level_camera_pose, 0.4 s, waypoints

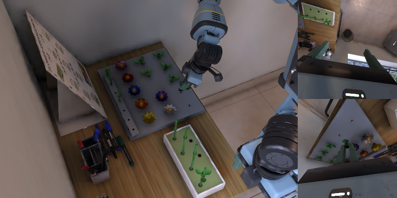R 131 1066 825, -34 94 6, -19 0 -98, 13. L 220 711 270, 0 100 0, 42 0 -91, 110. Base. Camera 1178, -1 81 58, 100 1 0
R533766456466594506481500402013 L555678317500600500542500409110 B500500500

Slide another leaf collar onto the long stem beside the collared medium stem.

R535746427466594498505500400000
